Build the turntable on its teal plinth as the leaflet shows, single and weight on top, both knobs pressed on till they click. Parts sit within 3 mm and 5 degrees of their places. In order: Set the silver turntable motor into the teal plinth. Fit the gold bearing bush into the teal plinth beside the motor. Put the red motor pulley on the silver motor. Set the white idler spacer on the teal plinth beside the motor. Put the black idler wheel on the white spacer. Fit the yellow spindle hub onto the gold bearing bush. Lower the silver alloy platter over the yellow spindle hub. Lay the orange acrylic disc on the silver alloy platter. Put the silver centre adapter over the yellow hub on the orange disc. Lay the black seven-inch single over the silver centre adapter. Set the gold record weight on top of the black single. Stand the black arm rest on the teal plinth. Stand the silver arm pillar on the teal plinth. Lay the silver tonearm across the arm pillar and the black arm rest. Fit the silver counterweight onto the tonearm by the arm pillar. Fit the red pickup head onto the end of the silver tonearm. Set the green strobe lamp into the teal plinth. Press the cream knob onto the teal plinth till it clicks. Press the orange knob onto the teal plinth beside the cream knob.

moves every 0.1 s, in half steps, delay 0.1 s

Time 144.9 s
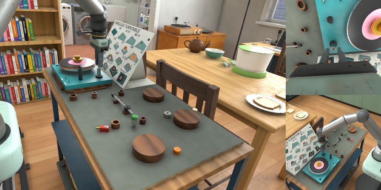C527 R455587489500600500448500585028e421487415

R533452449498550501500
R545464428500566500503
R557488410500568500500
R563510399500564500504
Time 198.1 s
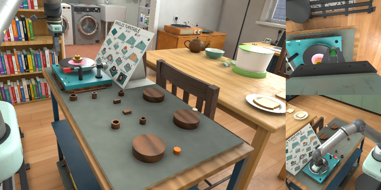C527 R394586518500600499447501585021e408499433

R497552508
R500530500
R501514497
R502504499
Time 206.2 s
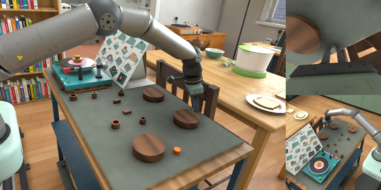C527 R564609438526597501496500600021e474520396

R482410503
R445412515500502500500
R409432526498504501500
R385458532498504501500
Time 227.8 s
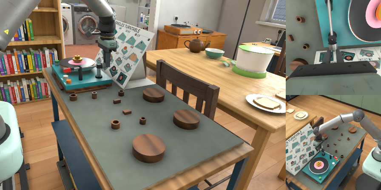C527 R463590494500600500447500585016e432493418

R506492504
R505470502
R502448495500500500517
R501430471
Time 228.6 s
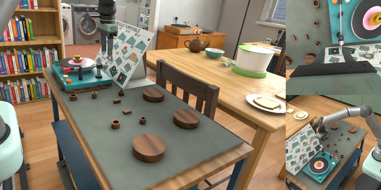C527 R465567479500600501447500585075e426480402

R503444436498500501504
R502464458
R501480476
R502492490
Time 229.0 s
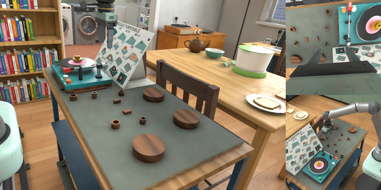C527 R465558469500600500447500585079e422476394

R501498497
hold
hold
hold
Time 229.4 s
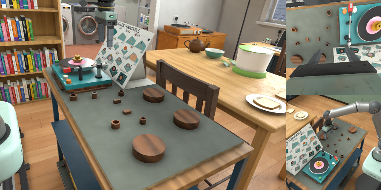C527 R465557469500600500447500585079e422475393

hold
hold
hold
hold
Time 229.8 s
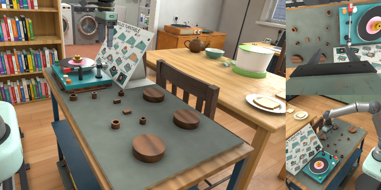C527 R465557469500600500447500585079e422475393

done
